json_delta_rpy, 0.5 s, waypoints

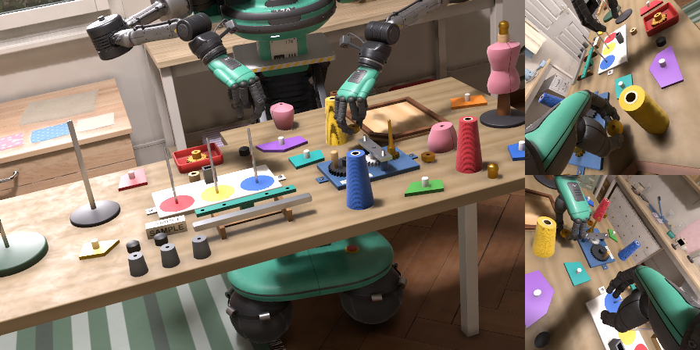R 517 -135 140, 0 0 -100, 71 71 0, 30, tips 15 24 125, 24 69 125, 6 69 126, -10 40 66, -22 39 60. L 496 103 55, 0 -1 -100, -57 82 -1, 22, tips 15 -27 124, 24 -63 125, 6 -65 125, -10 -43 57, -22 -42 52. Camera 2001 -187 671, -91 4 -42, 11 98 -14

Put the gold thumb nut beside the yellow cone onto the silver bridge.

{"right": {"position": {"x": -0.2, "y": 0.0, "z": 0.1}, "thumb": {"thumb_x": -0.3, "thumb_y": -0.5, "thumb_z": -0.4}, "middle": {"middle_x": 0.0, "middle_y": -0.1, "middle_z": 0.0}, "ring": {"ring_x": 0.0, "ring_y": 0.0, "ring_z": -0.4}, "little": {"little_x": 0.2, "little_y": 0.0, "little_z": 0.1}}, "left": {"position": {"x": 4.8, "y": 0.8, "z": 73.2}, "rotation": {"roll": 0.3, "pitch": 0.4, "yaw": 9.5}, "grip": 0.06, "thumb": {"thumb_x": 2.1, "thumb_y": -15.4, "thumb_z": -4.1}, "index": {"index_x": -0.9, "index_y": 9.1, "index_z": -3.0}, "middle": {"middle_x": 0.0, "middle_y": 8.0, "middle_z": -3.0}, "ring": {"ring_x": -1.0, "ring_y": -0.1, "ring_z": -1.1}, "little": {"little_x": 0.1, "little_y": 0.1, "little_z": -1.0}}}
